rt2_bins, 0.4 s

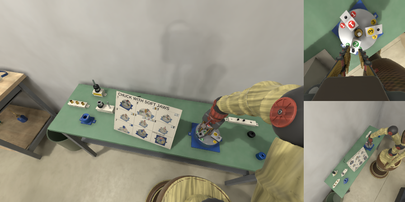R 447 -30 146, 0 0 -100, -62 -78 0, 26. Base. Camera 47 208 922, 58 12 -81, 21 -98 0

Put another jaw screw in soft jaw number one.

0 175 65 142 129 127 85 205 128 128 128
